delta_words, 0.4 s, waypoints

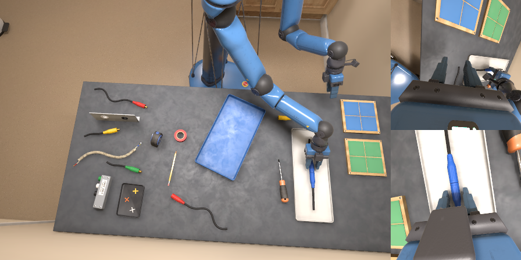R 545 1265 217, 7 85 -53, -99 12 6, 34. L 635 1158 545, 24 86 -45, -5 -45 -89, 40. Base. Camera 1297, -1 95 30, 100 1 0

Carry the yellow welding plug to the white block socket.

R left 18 up 70 away 19 tipaway 5 cw 3 tipright 5 open 38 L right 6 up 9 away 5 tipaway 7 cw 6 tipright 3 open 4 B500500500
